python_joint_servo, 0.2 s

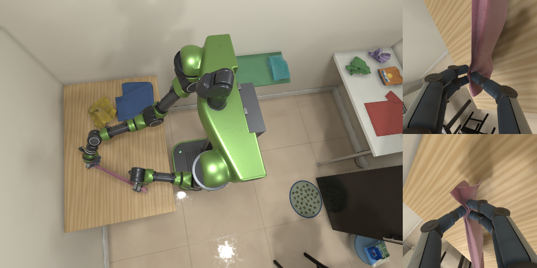R joints -12 29 61 42 -52 125, 708 -9 138, 16 21 -97, -60 -76 -26, 0, tips 0 -13 144, 12 3 145, -12 3 145. L joints -14 -5 112 5 -109 67, 455 193 138, 34 44 -83, -52 -64 -56, 1, tips 0 10 143, 12 -10 146, -12 -6 146. Torso joints 738. Base. Camera 204 294 1524, -14 -27 -95, -98 18 9
right.servo_j([-0.203, 0.511, 1.070, 0.739, -0.901, 2.181])
right.gripper.move(0.000)
right.move_thumb(0.000, -0.013, 0.144)
right.move_index(0.012, 0.003, 0.145)
right.move_middle(-0.012, 0.003, 0.145)
left.servo_j([-0.242, -0.092, 1.949, 0.093, -1.904, 1.170])
left.gripper.move(0.001)
left.move_thumb(0.000, 0.010, 0.143)
left.move_index(0.012, -0.010, 0.146)
left.move_middle(-0.012, -0.006, 0.146)
torso.move(0.738)
base.move(0.000, 0.000, 0.000)

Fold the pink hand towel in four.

right.servo_j([-0.202, 0.511, 1.070, 0.740, -0.901, 2.180])
right.move_thumb(0.000, 0.015, 0.128)
right.move_index(0.012, -0.018, 0.133)
right.move_middle(-0.012, -0.018, 0.133)
left.gripper.move(0.000)
left.move_thumb(0.000, -0.016, 0.128)
left.move_index(0.012, 0.013, 0.134)
left.move_middle(-0.012, 0.018, 0.133)
